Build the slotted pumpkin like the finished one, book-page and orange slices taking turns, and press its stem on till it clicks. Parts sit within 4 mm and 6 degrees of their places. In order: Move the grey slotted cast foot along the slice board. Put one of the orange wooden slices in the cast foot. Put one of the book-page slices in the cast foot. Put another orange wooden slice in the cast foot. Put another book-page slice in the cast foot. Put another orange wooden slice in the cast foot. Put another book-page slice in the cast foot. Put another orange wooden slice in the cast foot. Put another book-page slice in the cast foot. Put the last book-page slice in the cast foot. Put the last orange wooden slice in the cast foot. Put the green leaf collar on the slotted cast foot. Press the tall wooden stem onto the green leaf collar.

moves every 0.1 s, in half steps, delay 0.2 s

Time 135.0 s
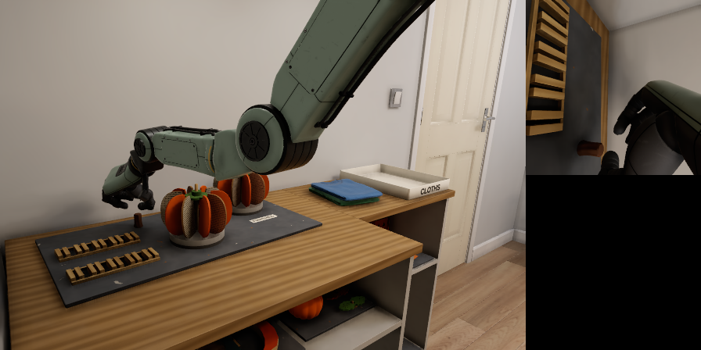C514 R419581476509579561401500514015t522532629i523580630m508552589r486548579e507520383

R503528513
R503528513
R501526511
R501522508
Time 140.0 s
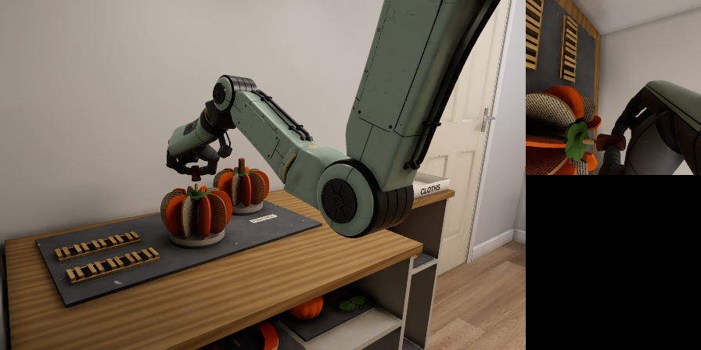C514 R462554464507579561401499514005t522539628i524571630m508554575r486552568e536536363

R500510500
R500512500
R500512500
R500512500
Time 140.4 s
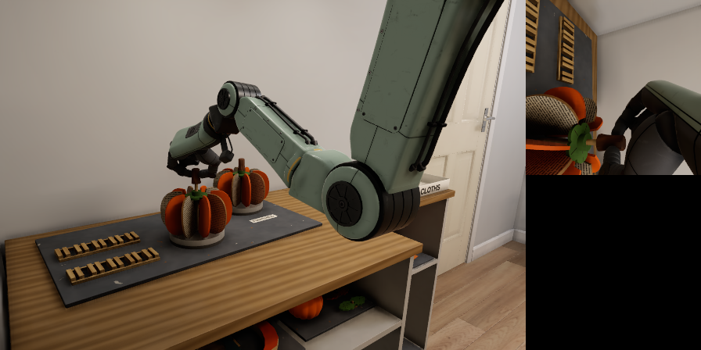C514 R462556464505579561401495514005t522539628i524571630m508554575r486552568e537536362

R500510500
R500510500
R500512500
R501510498
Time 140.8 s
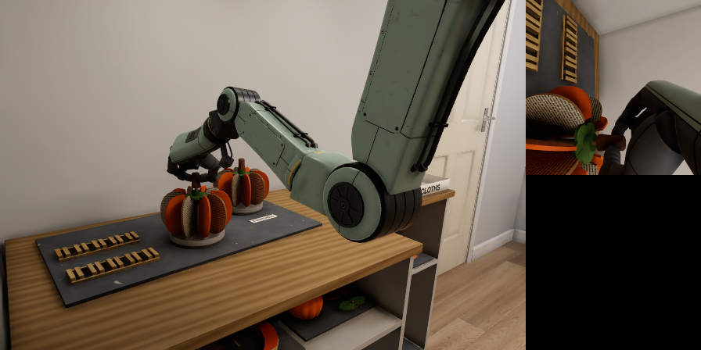C514 R462559464505579561401495514005t522539628i524571630m508554575r486552568e538536362

R501506498
hold
hold
R499506502t501508498i502490495m500500501
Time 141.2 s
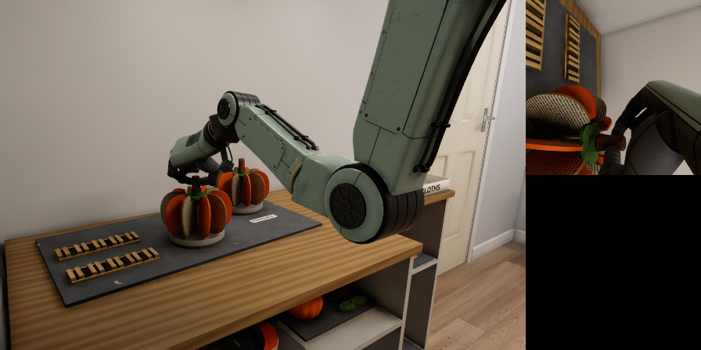C514 R462560464505579561401495514005t522539628i524571630m508554575r486552568e538537361

R499510502t501515494i503485491m500500502r500499501
R500512500t502520491i504480488
R500516500t503520491m500500501
R500520500t504520491m500500499r500500499
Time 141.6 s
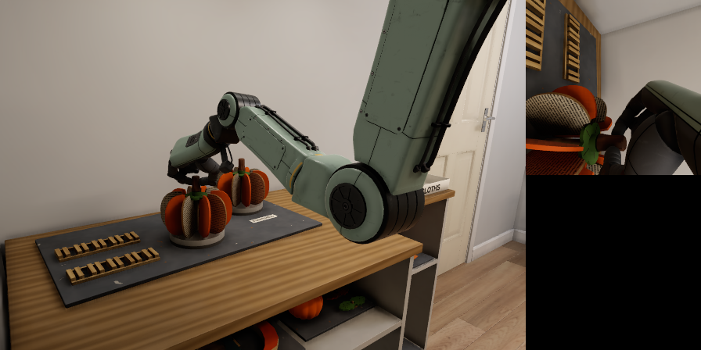C514 R462561464505579561401495514005t521539628i524571630m508554577r486552568e538536361

R501522498
hold
R500522500498500499500t504521490
R500516500
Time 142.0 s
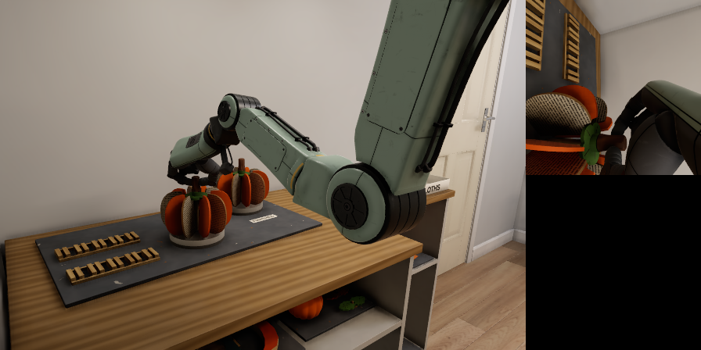C514 R462561464504579562401494515005t521539628i525571630m508554576r486551568e538536361

R500510500
R500504500
R500500500
R500496500
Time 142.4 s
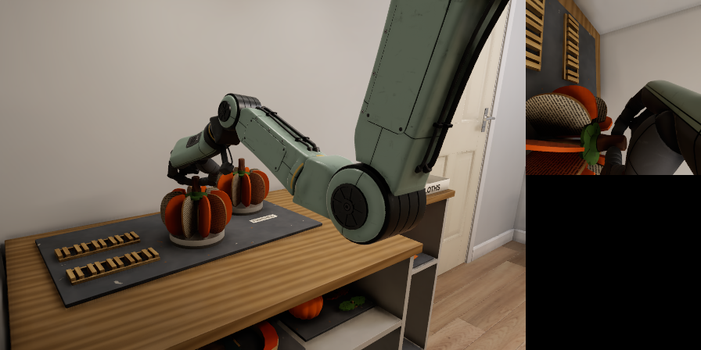C514 R462561464504579561401494515005t521539628i525571630m508554576r486551567e538537361

hold
R500496500t503517491i502483490m500500499r500501499
Rt503513494i502487493m500501498r500501498
Rt501511494i499488493r500501499
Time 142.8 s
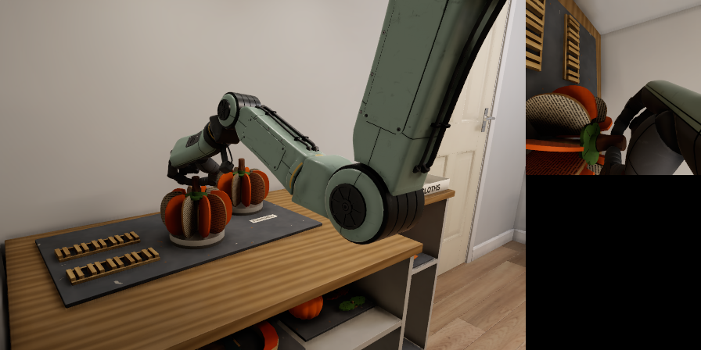C514 R462561464505579561401495514004t521539629i525571631m508554576r486551567e538537361

Rt501514493i495486492m500500499
Rt503516492i500484491m500499501r500500501
Rt504518491i503482490
R502496501t503515493i502486492m500500501
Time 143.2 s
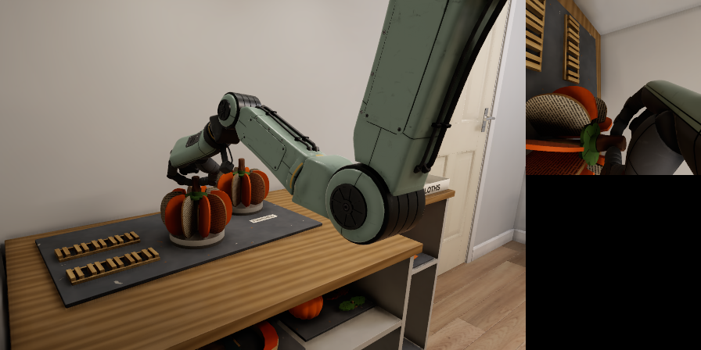C514 R462561464505579561401495514005t521539628i525571631m508555574r486552566e538537361

Rt500505498i500495498m500501500
Rt499500500i501500500m500501499r500500499
Rt498499500i499501500
Ri500501499
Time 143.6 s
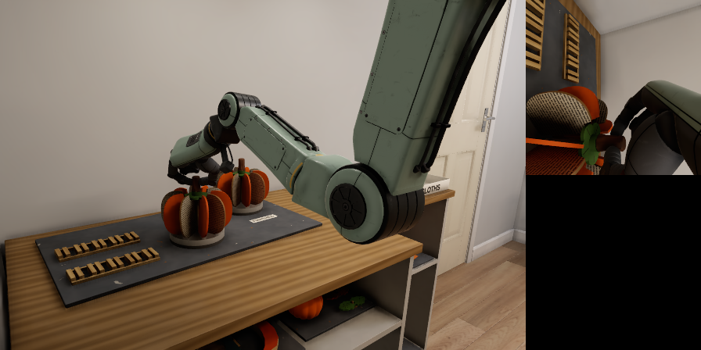C514 R462560464505579561401495514005t522539629i526571631m508554575r486552567e538537361

Rt500499499i500501499
Rt500497500i500503499m500499501r500500501
Rt501494500i499507499m500498505r500498504
Rm500499507r500496507
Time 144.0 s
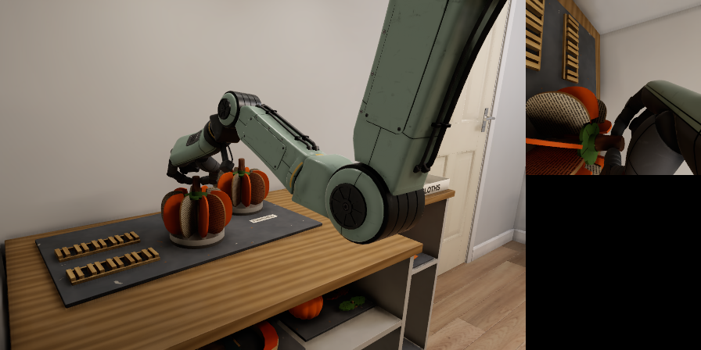C514 R463560464505579561401495515008t521537629i525573631m508555574r486552566e538537361

Rt501499500i498503500m500499507r500497509
R498496499t501502500i499500500m500500507r500498508
R499478492m500500507r500500506
R501456480m500500506r500500504
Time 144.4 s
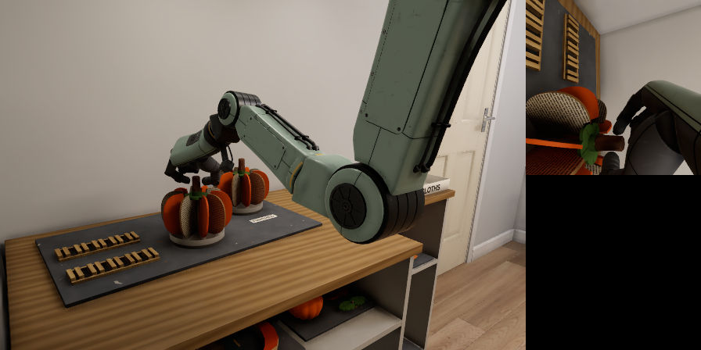C514 R463560464505579561401495515016t521532629i524579630m508553581r486549573e538537361

R509442466
R523438457t500498500i499502500m500499502
R540444445t500494500i499506500
R555454436t500498500i500502500
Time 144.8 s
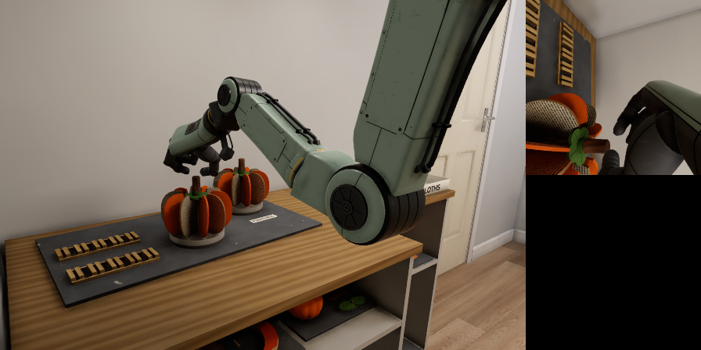C514 R464550459505579561401494514013t522534629i523579630m508553589r486548579e539537359

R555464442t500496500i499504500
R547474453t500494500i499505500
R532482467t499491502i498509502
R521486478t496489509i498510508
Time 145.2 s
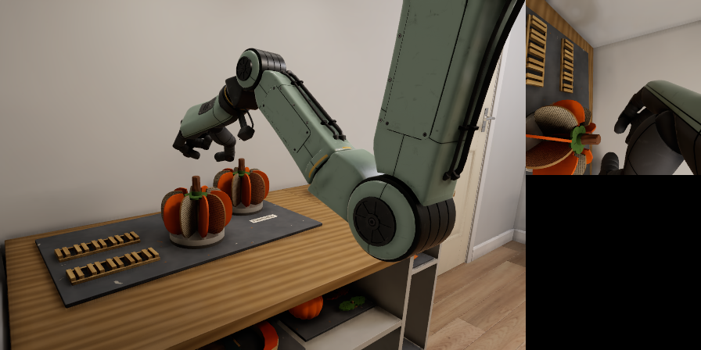C514 R475540446504579562401494514019t522530629i523583630m508552589r486548579e546538350

R509492489t496489514i498507512
R503498497t498490516i498510517
Rt503489511i500508511
Rt503490506i500511506
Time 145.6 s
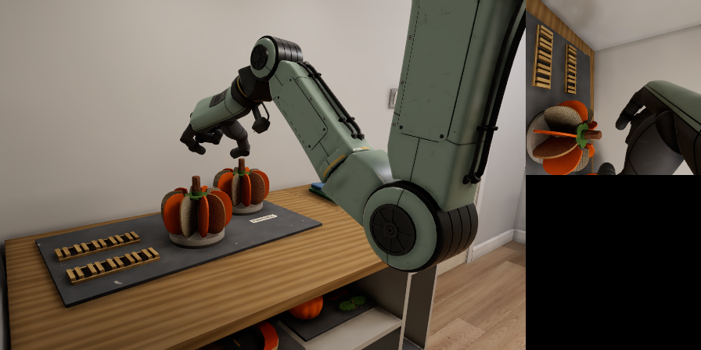C514 R479538442505579561401494514036t519518637i520594638m508552589r486548579e548539348

Rt502490502i500511501
Rt499489501i499512501
Rt499488500i500512500
Rt499489499i500510499
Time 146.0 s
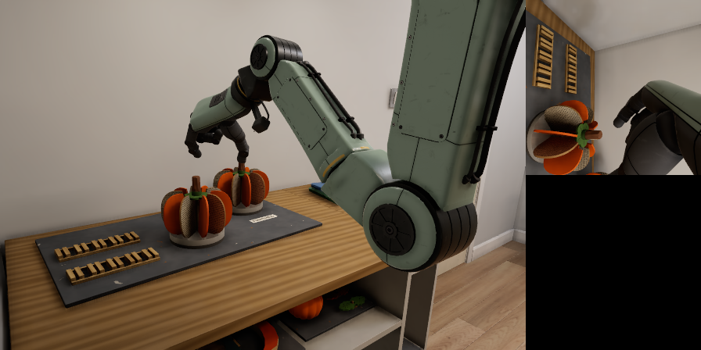C514 R479538442505579561401495515058t521504649i519610650m508552589r486548579e547539348

Rt499492499i500507499
hold
hold
hold
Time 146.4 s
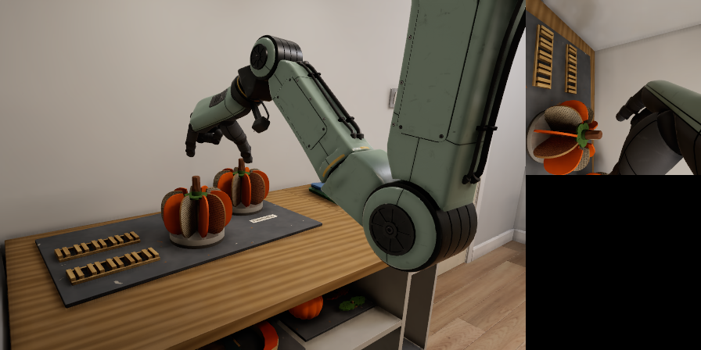C514 R479538442505579561401495515076t520492648i519622649m508552589r486548579e547539348

hold
hold
hold
hold
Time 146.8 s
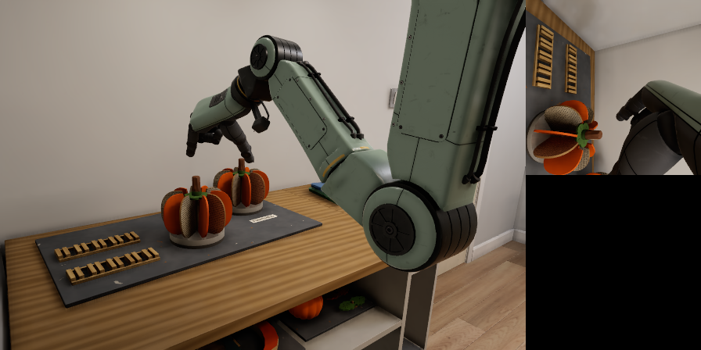C514 R479538442505579561401495515078t519490648i519621650m508552589r486548579e547539348

hold
hold
hold
hold
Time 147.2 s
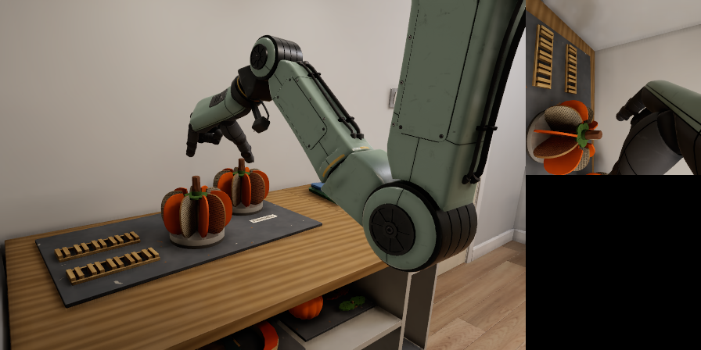C514 R479538442505579561401495515078t519490648i519621650m508552589r486548579e547539348

done
